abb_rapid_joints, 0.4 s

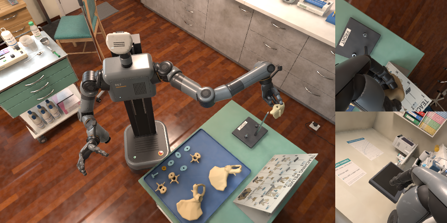R joints 1 25 -16 128 -45 -36 148, 572 -191 397, 81 56 17, 54 -83 17, 96, tips 17 -13 122, 29 106 123, 6 107 125, -18 107 121. L joints 80 47 93 74 -39 -98 98, 382 794 354, 95 28 -13, 15 -5 99, 21, tips 17 -28 123, 25 -64 125, 6 -68 124, -13 -42 57. Torso joints 662. Base. Camera 1037 110 1389, -57 6 -82, 15 99 -3
T_ROB_R: MoveAbsJ [1.2,25.1,-16.4,127.8,-45.3,-35.5,148.1], vmax, fine, tool0;
T_ROB_R: g_MoveTo 96.0;
T_ROB_R: Set_thumb [16.8,-12.7,121.9];
T_ROB_R: Set_index [29.1,106.0,123.5];
T_ROB_R: Set_middle [5.6,107.0,124.6];
T_ROB_R: Set_ring [-18.0,106.8,121.1];
T_ROB_L: MoveAbsJ [79.7,47.3,92.9,74.4,-39.2,-97.9,98.2], vmax, fine, tool0;
T_ROB_L: g_MoveTo 21.2;
T_ROB_L: Set_thumb [16.9,-28.2,123.0];
T_ROB_L: Set_index [25.0,-63.5,124.8];
T_ROB_L: Set_middle [5.6,-68.3,123.8];
T_ROB_L: Set_ring [-13.5,-42.1,57.1];
Set_torso [662.1];
Set_base [0.0,0.0,0.0];

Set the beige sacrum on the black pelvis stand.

T_ROB_R: MoveAbsJ [1.1,25.1,-16.4,127.7,-45.3,-35.5,148.1], vmax, fine, tool0;
T_ROB_L: MoveAbsJ [82.8,47.4,101.4,80.6,-36.6,-100.2,101.8], vmax, fine, tool0;
T_ROB_L: g_MoveTo 6.6;
T_ROB_L: Set_thumb [22.0,-62.0,108.1];
T_ROB_L: Set_index [23.0,-42.8,116.7];
T_ROB_L: Set_middle [5.6,-51.8,116.9];
T_ROB_L: Set_ring [-13.2,-41.3,57.5];
Set_base [0.2,0.0,0.0];
